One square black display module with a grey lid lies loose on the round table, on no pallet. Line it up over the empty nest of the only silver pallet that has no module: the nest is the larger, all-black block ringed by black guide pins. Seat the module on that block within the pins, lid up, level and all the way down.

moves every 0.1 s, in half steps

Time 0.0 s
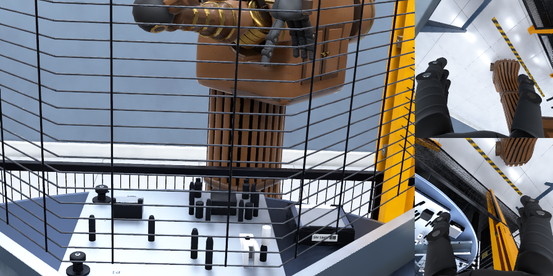C518 R548569614500600500569500572126t500425645i523574647m500574647r477574647e471547622 L704593731500600500431500428126t500576645i523426647m500426647r477426647e669494798

hold
R502506486502504500500
R505514461506512501500
R507524432510520503500
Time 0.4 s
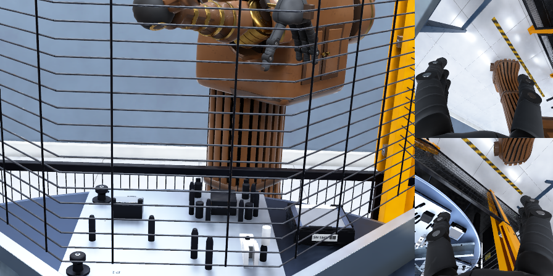C518 R549571608499600504574498568126t500425645i523574647m500574647r477574647e471546622 L704593731500600500431500428126t500576645i523426647m500426647r477426647e669494798

R508532414512526502500
R509536406510526501500
R511538402508526501500
R509540402504526501500
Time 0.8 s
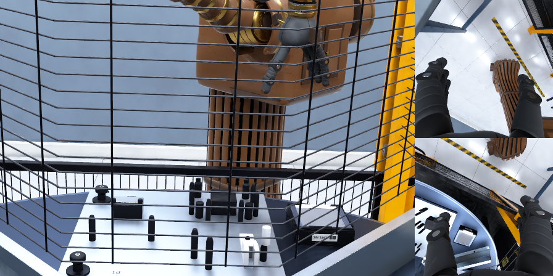C518 R550579588499599513586494551126t500425645i523574647m500574647r477574647e476527625 L704593731500600500431500428126t500576645i523426647m500426647r477426647e669494798

R509540402502526502500
R509540404500524500500
R509542404498524500500
R509544406496524501500
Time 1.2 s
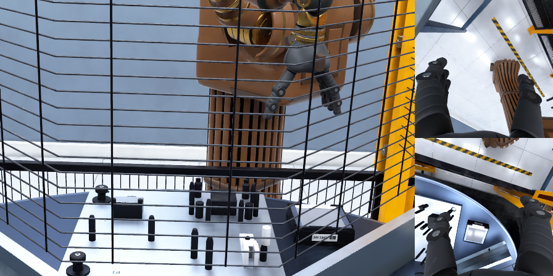C518 R552588570500599514593494537126t500425645i523574647m500574647r477574647e491516620 L704593731500600500431500428126t500576645i523426647m500426647r477426647e669494798

R511544406494522503500
R511544406492520503500
R511546408490520503500
R512550412490520501500
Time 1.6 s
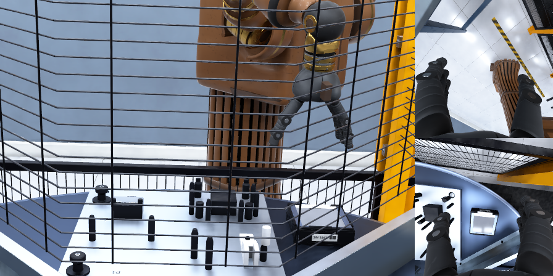C518 R555599547499600510598499519126t500425645i523574647m500574647r477574647e511514612 L704593731500600500431500428126t500576645i523426647m500426647r477426647e669494798

R512556414488520502500
R511562418488518502500
R510570424490518499500
R509564436490516499500
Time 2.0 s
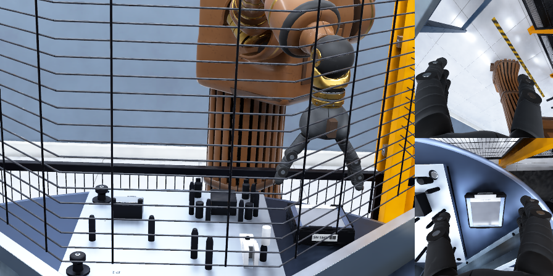C518 R557613530499600504600500506126t500425645i523574647m500574647r477574647e528524604 L704593731500600500431500428126t500576645i523426647m500426647r477426647e669494798

R506552453492510499500
R504530473494506499500
R501510490 L498498502
hold
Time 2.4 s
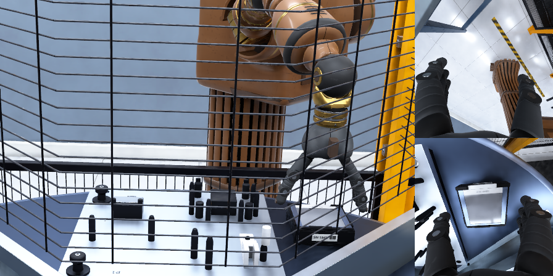C518 R558619524500600500600500502126t500425645i523574647m500574647r477574647e534531601 L704593731500600500431500428126t500576645i523426647m500426647r477426647e669494798

hold
R500504502t500501500i500499500m500499500r500499500
R502526502t500509500i500491500m500491500r500491500
R502546502t500512500i500488500m500488500r500488500
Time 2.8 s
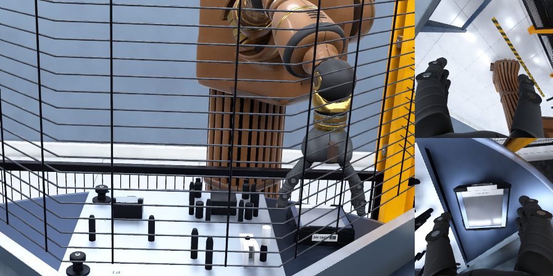C518 R558622525500600500600500502121t500429646i523568647m500568647r477568647e534531601 L704593731500600500431500428126t500576645i523426647m500426647r477426647e669494798

R502544502500502500500t500511500i500489500m500489500r500489500
R500530500t500509499i500490499m500490499r500490499
Rt500507499i500491499m500491499r500491499
R498502500t500501501i500499500m500499500r500499500
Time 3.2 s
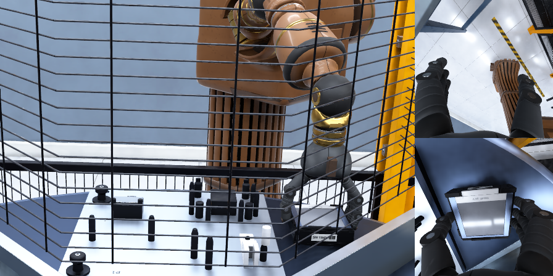C518 R558628525500600500600500501104t500436645i523558646m500558646r477559646e535535600 L704593731500600500431500428126t500576645i523426647m500426647r477426647e669494798

Rt500515504i500495502m500495502r500495502
R500500500t500529504i500490503m500490503r500489503
Rt500532502i500486502m500486502r500486502
Rt500533500i500481501m500481501r500481501
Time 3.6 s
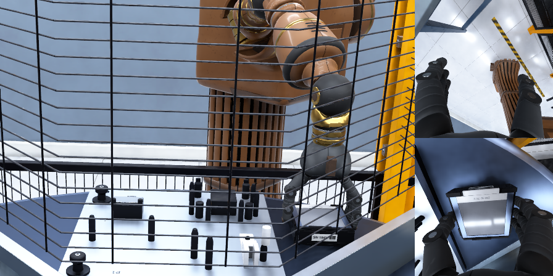C518 R558628525500600500600500501102t500439647i523559647m500559647r477559647e535535600 L704593731500600500431500428126t500576645i523426647m500426647r477426647e669494798

R500498502t500533499r500480500
R500480502i500481500
R500456500
R494426501
